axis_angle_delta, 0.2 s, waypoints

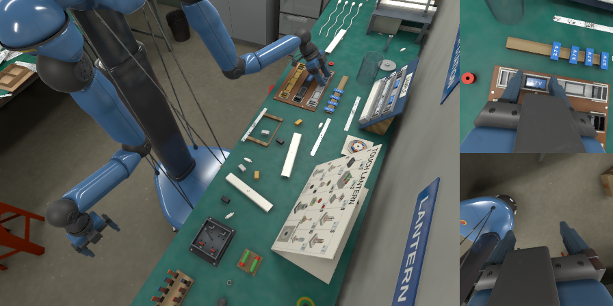R 167 -483 68, 1 -5 -100, 0 -100 5, 94. L 407 602 29, 58 8 -81, 13 -99 0, 55. Base. Camera 727 -350 908, -41 37 -83, 78 61 -12

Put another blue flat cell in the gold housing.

right position: 0.0 0.0 0.0
left position: 0.7 -0.1 2.0; rotation: -0.04 0.16 0.99 8.4
base: 0.0 0.1 0.0
